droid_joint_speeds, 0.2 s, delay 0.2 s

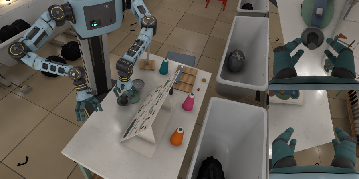R joints 42 64 -62 115 30 -62 120, 542 -287 130, 64 -7 -77, 34 -87 36, 106, tips 18 -61 131, 19 61 131, -19 61 131, -19 -61 131. L joints 82 -3 -100 58 88 -77 -76, 505 -59 113, 0 0 -100, 75 66 0, 61, tips 19 38 131, 19 -39 131, -19 -39 131, -19 38 131. Torso joints 677. Base. Camera 1119 -397 942, -56 37 -74, 52 85 3

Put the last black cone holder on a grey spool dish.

[0.01, 0.00, 0.01, 0.01, 0.01, -0.01, -0.01, 0.05, 0.000, 0.000, 0.000, 0.000, 0.000, 0.000, 0.000, 0.000, 0.000, 0.000, 0.000, 0.000, 0.16, 0.53, -0.03, 0.74, 0.07, 0.18, 0.88, 0.45, 0.000, 0.000, 0.000, 0.000, 0.000, 0.000, 0.000, 0.000, 0.000, 0.000, 0.000, 0.000, -0.006, 0.000, 0.000, 0.00]
